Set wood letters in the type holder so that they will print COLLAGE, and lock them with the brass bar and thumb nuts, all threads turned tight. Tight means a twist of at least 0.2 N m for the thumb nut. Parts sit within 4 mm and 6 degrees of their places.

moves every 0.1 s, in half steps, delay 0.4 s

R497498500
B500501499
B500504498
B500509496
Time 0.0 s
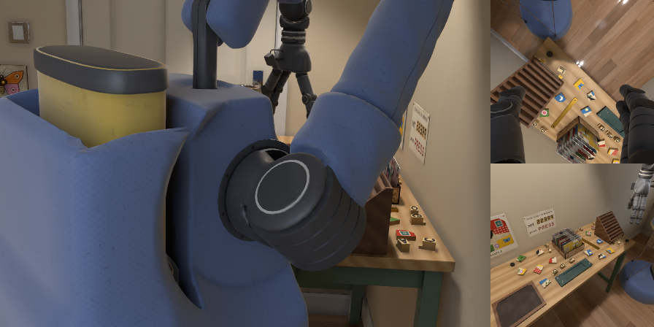C517 R534577623500600500440500580153t500408677i515590678m485590678e590474527

B500513494
R496500502 B500517492
B500522490
B500526488
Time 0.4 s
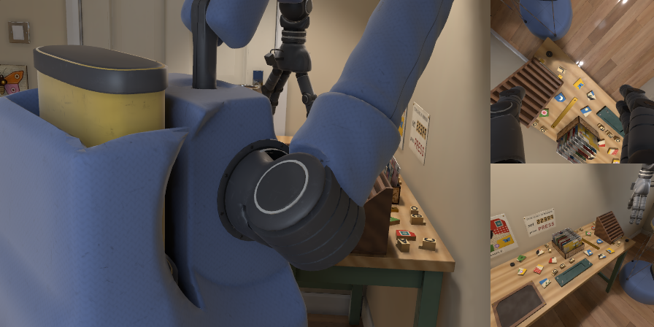C517 R535577623500600500440500580153t500408677i515590678m485590678e590474527

B500530487
B501534485
B501538483
B501542481
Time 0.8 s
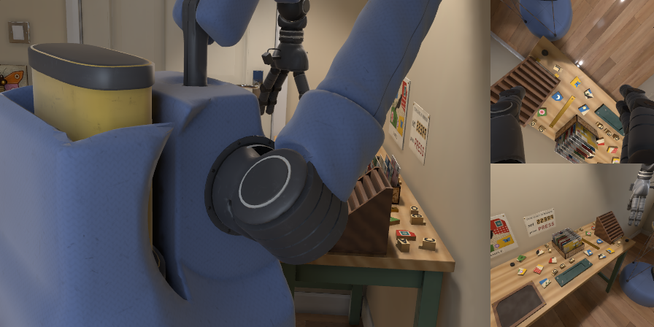C517 R533577628500600500443500582153t500408677i515590678m485590678e587474530

B501546479
B501549478
B501552477
B501556475
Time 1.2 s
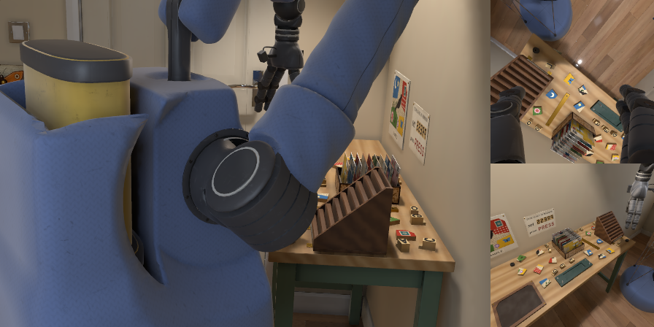C517 R531578638500600500447500585153t500408677i515590678m485590678e580474537

B501559473
B501561473
B501564471
B502565470
